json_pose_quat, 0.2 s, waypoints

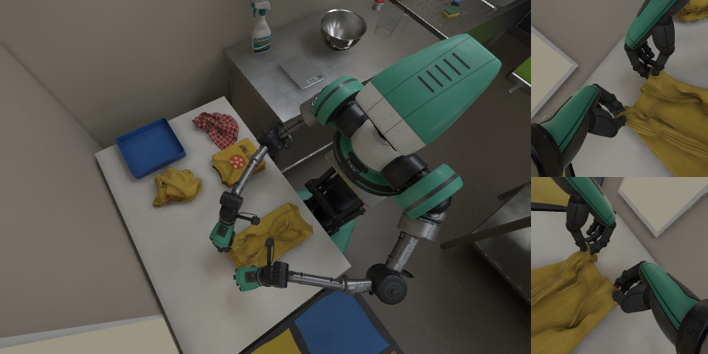R 593 -55 890, -6 8 -99, 87 49 -1, 0, tips 19 45 121, 23 60 126, 5 56 126, -13 51 122, -27 53 110. L 593 71 889, -6 -9 -99, -89 45 1, 1, tips 16 -43 122, 21 -59 126, 5 -58 125, -12 -52 121, -28 -54 109. Base. Camera 629 162 1916, -28 -34 -90, -83 55 5
{"right": {"position": [0.593, -0.055, 0.890], "rotation": [0.047, -0.506, -0.861, -0.020], "gripper": 0.000, "thumb": [0.019, 0.045, 0.121], "index": [0.023, 0.060, 0.126], "middle": [0.005, 0.056, 0.126], "ring": [-0.013, 0.051, 0.122], "little": [-0.027, 0.053, 0.110]}, "left": {"position": [0.593, 0.071, 0.889], "rotation": [0.049, 0.523, -0.851, 0.023], "gripper": 0.001, "thumb": [0.016, -0.043, 0.122], "index": [0.021, -0.059, 0.126], "middle": [0.005, -0.058, 0.125], "ring": [-0.012, -0.052, 0.121], "little": [-0.028, -0.054, 0.109]}, "base": [0.000, 0.000, 0.000]}

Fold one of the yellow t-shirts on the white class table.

{"right": {"position": [0.578, -0.055, 0.909], "rotation": [0.047, -0.509, -0.859, -0.020], "thumb": [0.020, 0.067, 0.110], "index": [0.020, 0.040, 0.118], "middle": [0.005, 0.047, 0.121], "little": [-0.027, 0.054, 0.110]}, "left": {"position": [0.578, 0.071, 0.908], "rotation": [0.048, 0.522, -0.851, 0.022], "gripper": 0.000, "thumb": [0.019, -0.066, 0.110], "index": [0.020, -0.040, 0.118], "middle": [0.005, -0.049, 0.121]}}
